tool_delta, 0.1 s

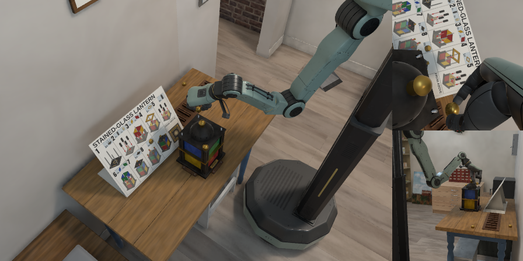R 15 1022 915, 3 91 41, -100 -1 9, 8, tips 19 38 148, 21 76 150, 8 54 76, -13 51 68. Base. Camera 1285, 0 79 61, 100 -1 0

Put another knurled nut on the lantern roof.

R509498517501500501492t502511497i502488497m500500500r500500500
